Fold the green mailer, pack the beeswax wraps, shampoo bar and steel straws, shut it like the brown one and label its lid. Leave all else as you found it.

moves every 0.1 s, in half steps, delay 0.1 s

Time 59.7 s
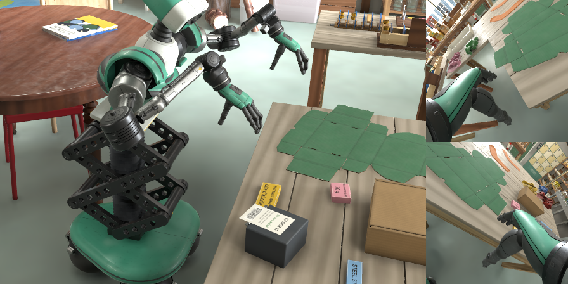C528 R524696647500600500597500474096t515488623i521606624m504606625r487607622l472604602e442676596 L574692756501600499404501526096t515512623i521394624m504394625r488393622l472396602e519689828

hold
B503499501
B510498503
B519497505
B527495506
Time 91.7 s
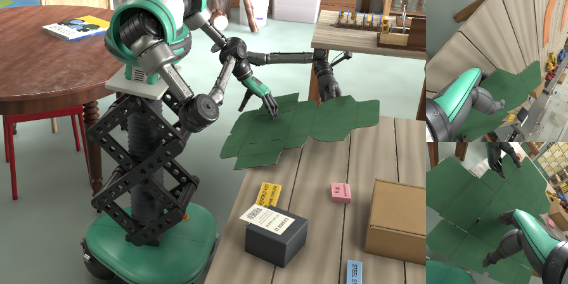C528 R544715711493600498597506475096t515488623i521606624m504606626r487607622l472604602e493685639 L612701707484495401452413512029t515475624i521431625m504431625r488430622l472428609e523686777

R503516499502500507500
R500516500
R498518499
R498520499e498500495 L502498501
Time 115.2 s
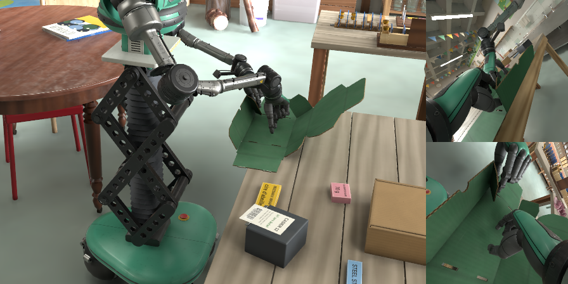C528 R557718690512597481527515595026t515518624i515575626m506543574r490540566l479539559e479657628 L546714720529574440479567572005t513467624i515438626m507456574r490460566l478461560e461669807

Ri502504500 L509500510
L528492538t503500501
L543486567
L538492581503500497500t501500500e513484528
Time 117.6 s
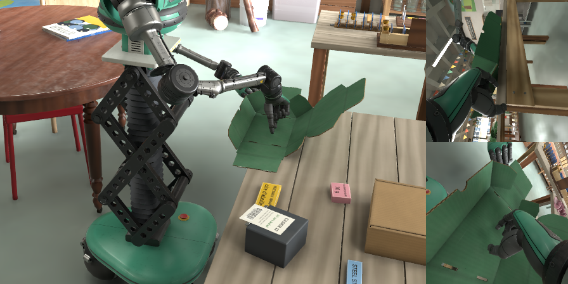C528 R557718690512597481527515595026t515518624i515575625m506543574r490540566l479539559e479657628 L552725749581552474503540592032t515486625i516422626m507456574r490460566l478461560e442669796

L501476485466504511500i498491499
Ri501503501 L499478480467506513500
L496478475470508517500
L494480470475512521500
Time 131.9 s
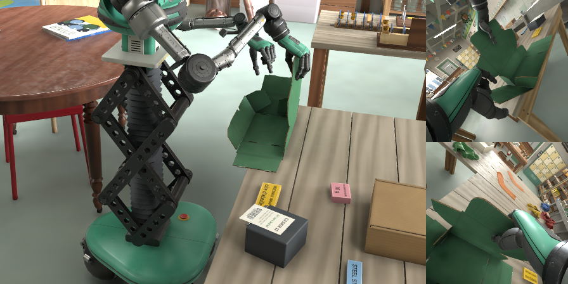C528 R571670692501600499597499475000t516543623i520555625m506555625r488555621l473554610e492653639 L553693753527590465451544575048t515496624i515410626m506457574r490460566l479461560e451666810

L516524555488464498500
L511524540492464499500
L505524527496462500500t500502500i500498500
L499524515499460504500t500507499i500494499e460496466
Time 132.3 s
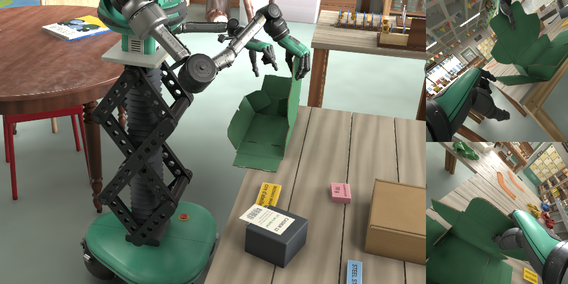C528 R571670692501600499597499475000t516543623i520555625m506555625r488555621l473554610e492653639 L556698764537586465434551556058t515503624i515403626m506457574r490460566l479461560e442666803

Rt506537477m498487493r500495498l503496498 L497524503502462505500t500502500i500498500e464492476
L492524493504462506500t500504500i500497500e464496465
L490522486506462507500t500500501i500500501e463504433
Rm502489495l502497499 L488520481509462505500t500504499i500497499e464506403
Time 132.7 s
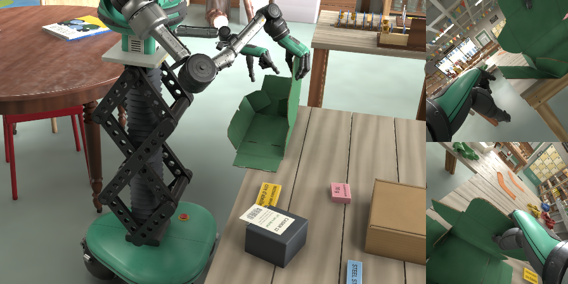C528 R571670692501600499597499475000t515543623i520554625m502555625r487555621l473554610e492653639 L555703765542588478419547535066t515508624i515398625m506457574r490460566l479461560e434665797

L487518478509464505500i500497499e466502385
L489514483507474505500e478498415
Le493498463
R501512498501502503500
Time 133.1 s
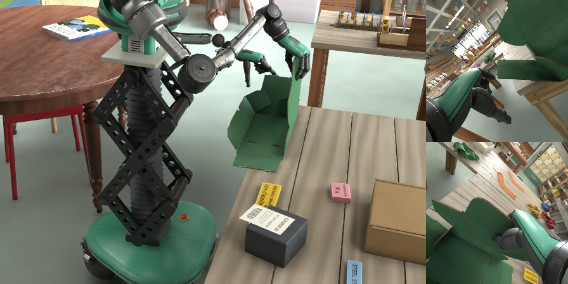C528 R571670692501600499597499475000t516543623i520555625m503555625r487555621l473554610e492653639 L552706762542590491412543519070t515511623i515395624m506457574r490460566l479461560e427666777

hold
hold
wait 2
L499500497
hold
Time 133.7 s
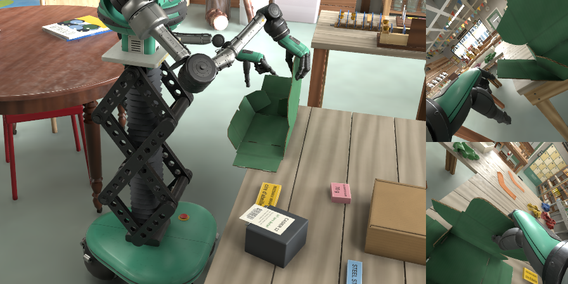C528 R571670692501600499597499475000t516543623i520554625m503555625r487555621l473554610e492653639 L552706762542590491412543519070t515511623i515395624m506457574r490460566l479461560e427665776

hold
hold
hold
Le500500530
Rt506536477m502488494r501494498l501497499 Le503496561
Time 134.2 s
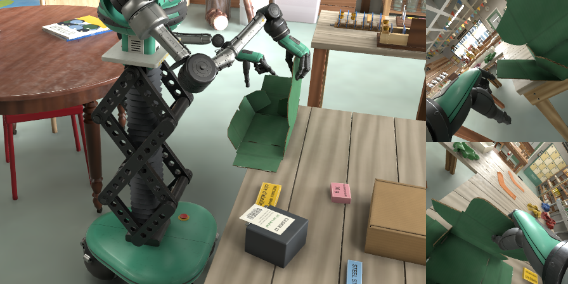C528 R571670692501600499597499475000t516543623i520554625m503555625r487555621l473554610e492653639 L552706762542590491412543519070t515511623i515395624m506457574r490460566l479461560e427665776

Le506492575
L502500501e511490573
Le514490571
Le517488568
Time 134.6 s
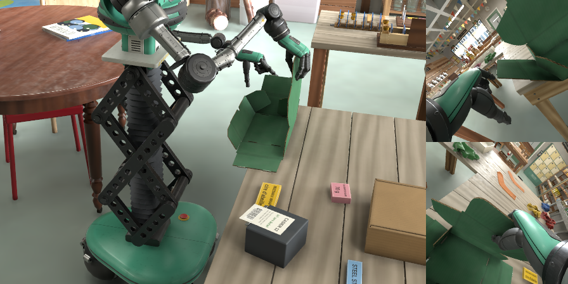C528 R571670692501600499597499475000t516543623i520554625m505555625r488555621l472554610e492653639 L552706762542590491412543519070t515511623i515395624m506457574r490460566l479461560e428664789

Le518486565
Le523484564
Le526482563
Le530480563
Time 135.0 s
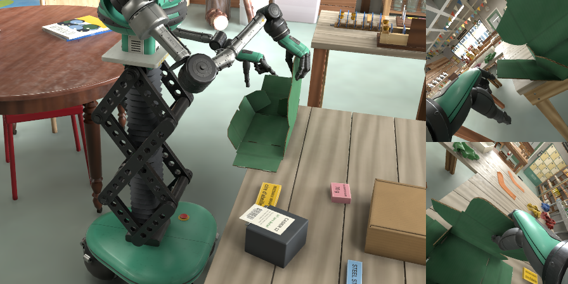C528 R571670692501600499597499475000t516543623i520554625m505555625r488555621l472554610e492653639 L552706762542590491412543519070t515511623i515395624m506457574r490460566l479461560e433661803

L500500500500500500500e534476562
Le538474563
Rt505536478m500488493r501494497l502496498 Le545470562
Le551468562
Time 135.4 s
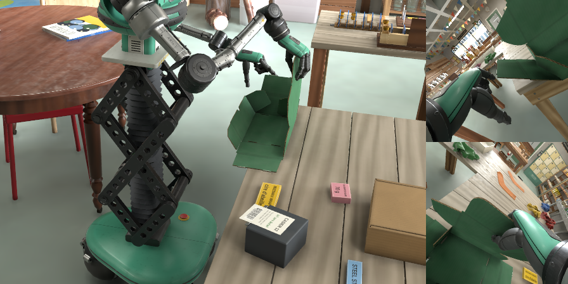C528 R571670692501600499597499475000t516543623i520554625m505555625r488555621l472554610e492653639 L552706762542590491412543520070t515511623i515395624m506457574r490460566l479461560e440656816

Le559464560
L499502491e545478538
L497500480e522498508
L491492462499498497500e498518482
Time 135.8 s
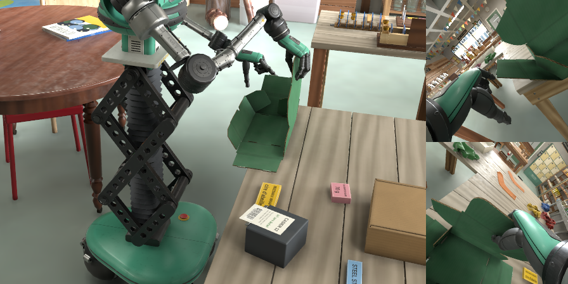C528 R571670692501600499597499475000t516543623i520554625m505555625r488554621l472553609e492653639 L552706761542590491412543520070t515511623i515395624m506457574r490460566l479461560e450650827

L485482448500494496500e485532465
L483476438498494493500e481538454
L482476434498494493500e478540449
L480480433499492491500e471540440
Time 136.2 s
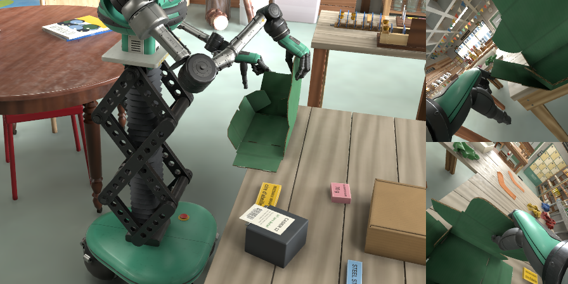C528 R571670692501600499597499475000t516543623i520554625m505555625r488554621l472553609e492653639 L549703752545589492413546516070t515511623i515395624m506457574r490460566l479461560e448656821

L478490432499492487500
L480494433499490485500
L482496435499486487500
L486496439499478491500e486532422
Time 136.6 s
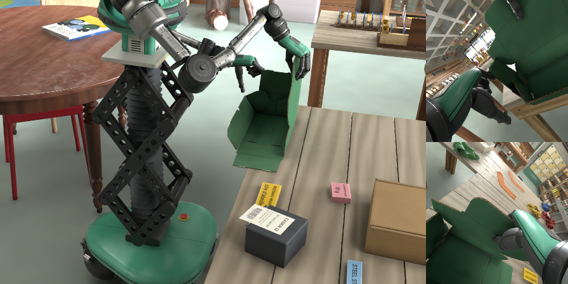C528 R571670692501600499597499475000t516543623i520554625m505555625r488554621l472553609e492653639 L545700738553584494416554510070t515511623i515395624m506457574r490460566l479461560e441664807

L490498441500474494500e508532426
L509498454499480497500i501501500e530530449
L528498472e537524469
L540500485500498504500e537520480
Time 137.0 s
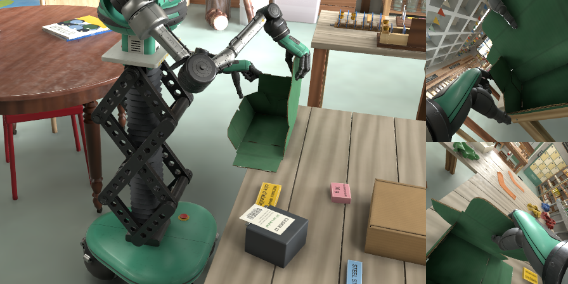C528 R571670692501600499597499475000t516543623i520554625m505555625r488554621l472553609e492653639 L543699726558581503419558497070t515511623i515396624m506457574r490460566l479461560e441670792

L543500488500502504500i500499500e542516486
L535500487500512504500t501499501e539508510
L519502488501526503500e533498538
L507502488501534503500
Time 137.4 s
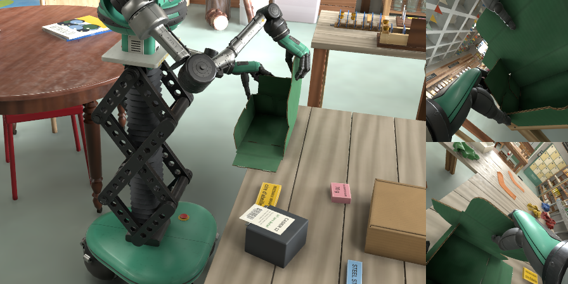C528 R571670692501600499597499475000t516543623i520554625m505554625r488554621l472553609e492653639 L551699723556583501417556499072t514513623i515395624m506457574r490460566l479461560e450674790

L505502487500536504500t501497501
L505504487502536507500t501497501
L505504487502534511500t501497501
L506506485504532517500
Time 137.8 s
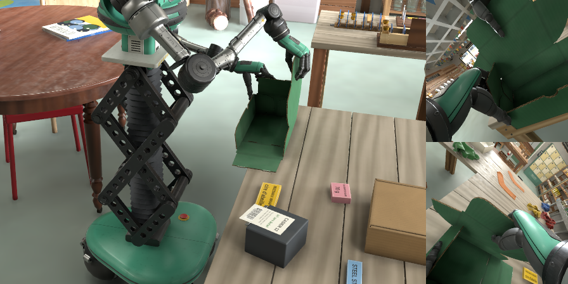C528 R571670692501600499597499475000t516543623i520554625m505555625r488554621l472553609e492653639 L551700720552585489418553520071t515512623i514396624m506457574r490460566l479461560e456671801

L506510485506530519500t501497501i502501500
L505512487510526525500t501497501
L505514487513522528500i503501500e581484524
L507516488515518529500i503501501
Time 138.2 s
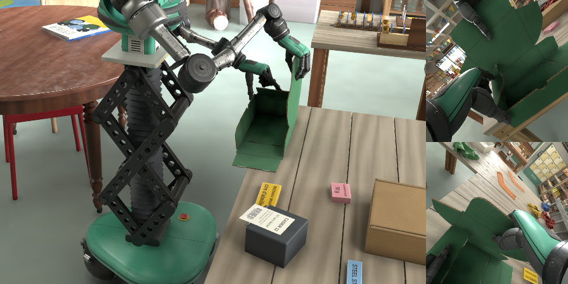C528 R571670692501600499597499475000t516543623i520554625m505554625r488554621l472553609e492653639 L551701718538591483418541539069t515511623i514397624m506457574r490460566l479461560e469669809

L508518490518512532500i503503501
Rt505536479i499479489m500488494r501494497l503497499 L509520493520508533500i502504501
L510520497518504532500i502505501
L507516498512502524500i501505502
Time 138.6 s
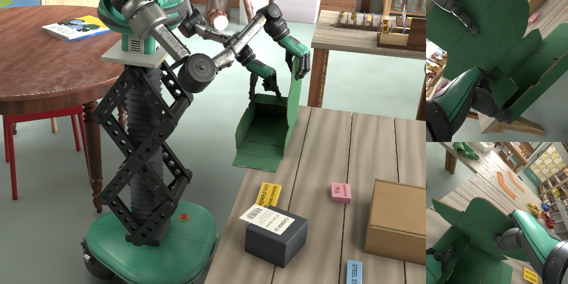C528 R571670692501600499597499475000t516543623i521554625m505554625r488554621l473553609e492653639 L552704716516598491416519551069t516511623i516398624m506457574r490460566l479461560e483667808

Ri498481490l502498499 L503510499508500514500t499497501i501506502
Lt498497501i500507502
hold
Ri499479490l501498499 Lt498496501i500507502
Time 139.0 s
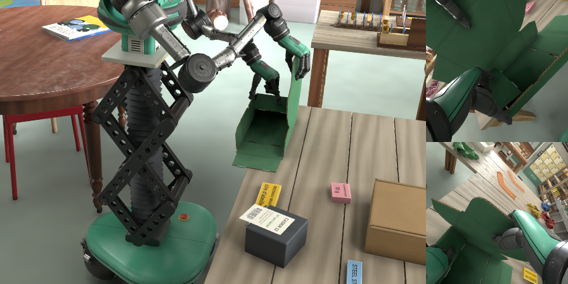C528 R571670692501600499597499475000t516542623i520554624m505554625r488554621l474553609e492653639 L552705716506600497415507552068t516512623i517401626m506457574r490460566l479461560e488667805

L500506504502506501500t498496501i500506501
L495508513502518501500t498496501
Ri497481491 L492508521501530503500i499504500
L495508524501536503500t498498500i499503500
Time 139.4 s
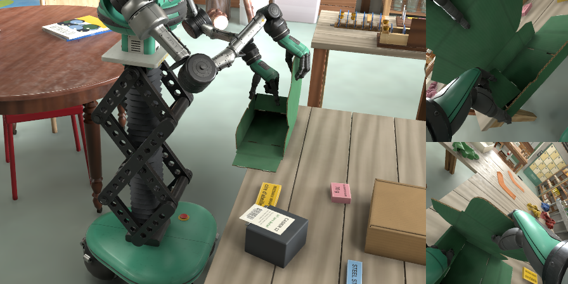C528 R571670691501600499597499475000t516542623i523554625m505554625r488554621l474553609e492653639 L552706717506600497418507557065t516510624i517404626m506457574r490460566l479461560e488666807

L500506522501538503500t500501500
L508508518503538503500t501503500
L513508516503536503500i499504501
L514506509501530503500i499505501
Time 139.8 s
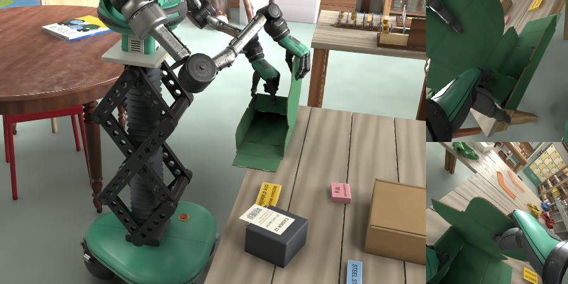C528 R571670691501600499597499475000t516542623i522554625m505554625r488554621l474553609e492653639 L551706720505600496436506577065t514510624i516403626m506457574r490460566l479461560e493659816

L512506507501524503500t500495501i499510503
L511508504503520503500t500495501i499510502
L512510502503520503500
L512508502503520503500i500506501
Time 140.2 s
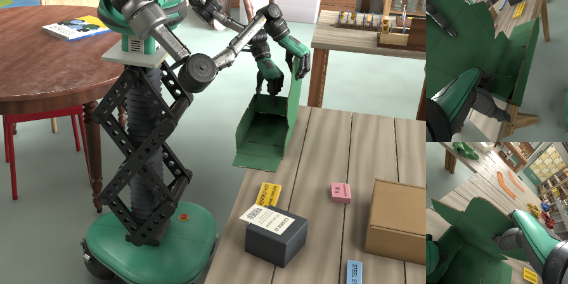C528 R571670691501600499597499475000t516542623i522554625m505554625r488554621l474553609e492653639 L554707721503600496452505588060t515507624i515407627m506457574r490460566l479461560e498654817

Rt505536479i497480490l500498499 L511508504504522501500t500496500i500500499
L509508504504522501500t500495500i500497498
L510508502504520501500t500497500i500494498
L510508497504520501500t500497501i500498500r500500499
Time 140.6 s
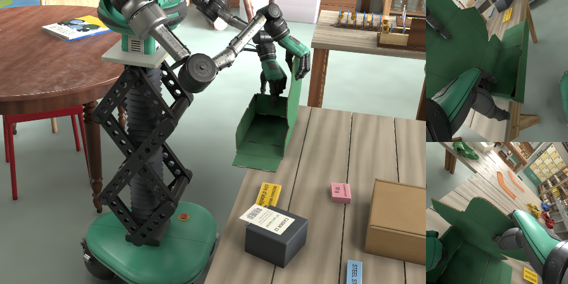C528 R571670691501600499597499475000t516542623i522554625m505554625r488554621l473553609e492653639 L556707722502600497467503594055t515502625i515408626m506457574r490460566l479461560e502653816

L510506497506522502500t500496501i500503501m500500497r500500497l500500498
L510506497506522502500t500494501i500506502
L510506497506522502500t500495500i500507501m500500497r500500497l500500498
L508506496504520501500m500500498r500499498l500499498
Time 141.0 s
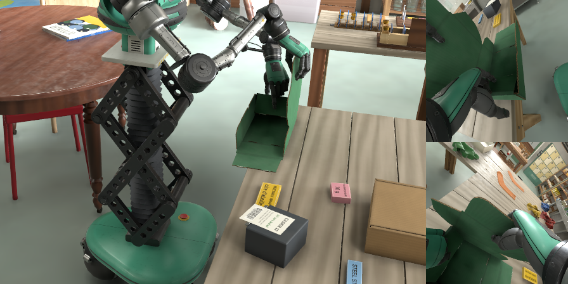C528 R571670691501600499597499475000t516542623i522554625m505554625r488554621l473553609e492653639 L558708721501600500482500598052t515498626i515406626m506457572r490460564l479461558e506652813

L507506498506520502500m500500498r500499498
L507504498506520502500t500499500i501503500l500499499
L508504496506518500500t500499500i501504500
L506506496506516500500t500498500
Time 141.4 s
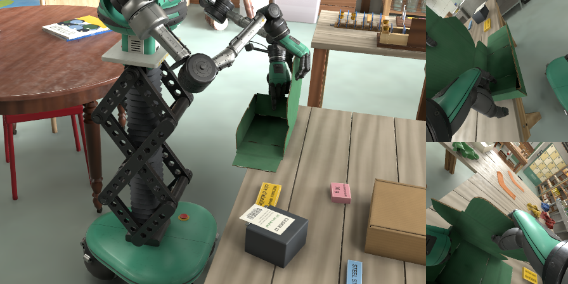C528 R571670691501600499597499475000t516542623i522554625m505554625r488554621l473553609e492653639 L559709721500600503497497600046t515495625i515409627m506457569r490459562l479460556e510652809

L506504496508516501500t500498500i500503500m500500499
L506504496508516501500t500498500i500503500
L506504496507516498500t500498500i500504500
L506506496507514498500t500498500
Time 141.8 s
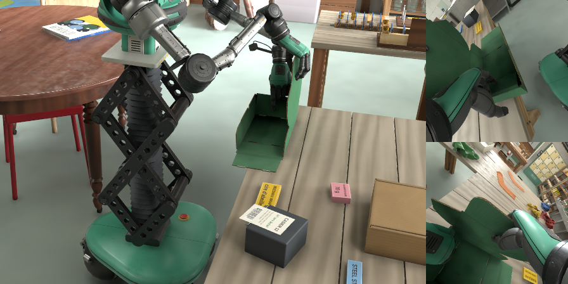C528 R571670691501600499597499475000t516542623i522554625m505554625r488554621l473553609e492653639 L560710720501600508509492599043t515493625i515412626m506457569r490459561l478460556e513652805

L506504496509514499500t500497500i501503500l500500499
L505506498511514500500i501503500
L503506497511512500500t500497499i500504499
L503506497511510498500t500497499l501500500
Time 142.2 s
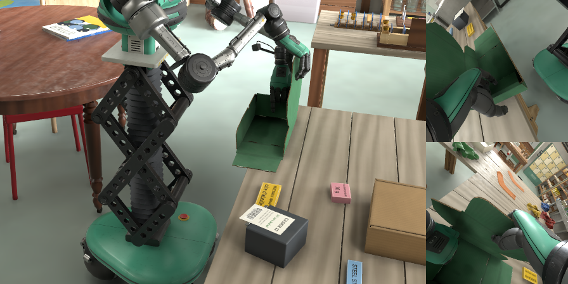C528 R571670691501600499597499475000t516542623i522554625m505554625r488554621l473553609e492653639 L561710719503599513519486597039t515490625i515415626m506457568r490459561l478460555e516652801

L503504497507510498500t500495499i500506500
Lt500494499i501508500
L503502503497502501500t500494500i501508500
L502502505495500502500t500494499i501508499
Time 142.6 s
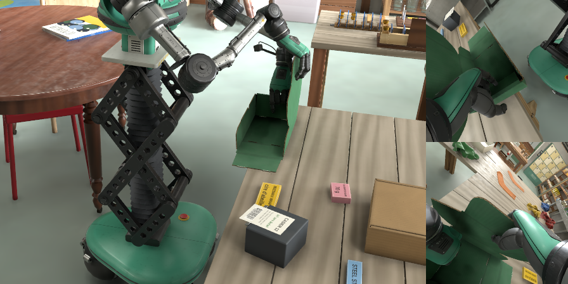C528 R571670691501600499597499475000t516542623i522554625m505554625r488554621l473553609e492653639 L561711719505598518525481595032t516484624i515419626m506457568r490459561l479460555e518651799

L502502507493500502500t500495499i501508499
L502500507493500502500t500496499i500508499m500500501
Lt500497500i500508499
Rt506535479i497479489r501493497l501499500 L502500505496500500500t500497500
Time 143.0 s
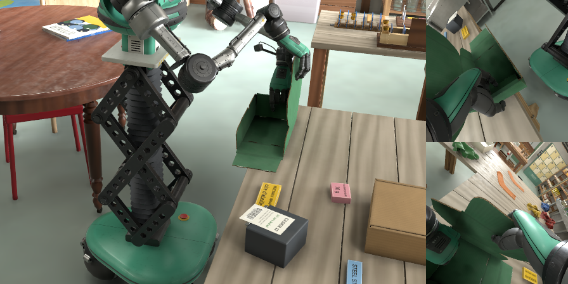C528 R571670691501600499597499475000t516542623i522554625m505554625r488554621l473553609e492653639 L561711719504599514526486596023t516478623i515423625m506457569r490459561l479460555e517652800

L503502503496500500500t500497500i501507499
L503502503i501507500
L503504503502498501500t500498500i501508500
L503504503504498500500t500498500
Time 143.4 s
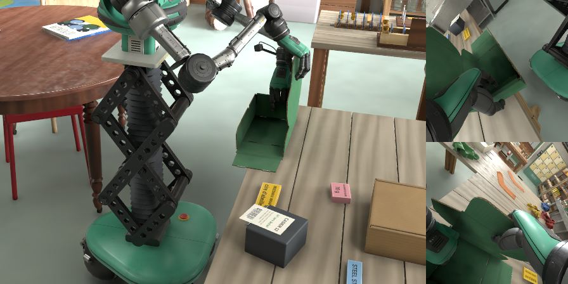C528 R571670691501600499597499475000t516542623i521554625m505554625r489554621l474553609e492653639 L561711720503599511526488596018t516475623i515426625m506457569r490459561l479460555e517652801

L503506503504500500500t500497500i501508499
hold
Lt499497500i500508499
Lm500500501
